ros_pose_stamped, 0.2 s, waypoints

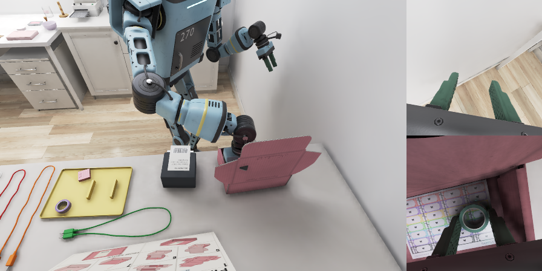R 571 -373 27, 12 -13 -98, -72 -69 0, 43. L 418 283 117, 62 0 -79, 0 -100 0, 50. Base. Camera 693 -789 693, -38 56 -74, 82 57 1
right_pose: {position: {x: 0.5712, y: -0.3727, z: 0.0272}, orientation: {x: 0.917, y: -0.389, z: 0.081, w: 0.035}}
right_gripper: {position: 0.0434}
left_pose: {position: {x: 0.4183, y: 0.2825, z: 0.1166}, orientation: {x: -0.945, y: -0.002, z: -0.326, w: 0.002}}
left_gripper: {position: 0.0501}
base: {forward: 0.0000, left: 0.0000, turn_left: 0.000}

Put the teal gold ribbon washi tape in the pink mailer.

right_pose: {position: {x: 0.5712, y: -0.3728, z: 0.0274}, orientation: {x: 0.917, y: -0.389, z: 0.081, w: 0.035}}
right_gripper: {position: 0.0584}
left_pose: {position: {x: 0.4183, y: 0.2825, z: 0.1165}, orientation: {x: -0.946, y: -0.002, z: -0.326, w: 0.002}}
base: {forward: 0.0001, left: 0.0000, turn_left: 0.000}
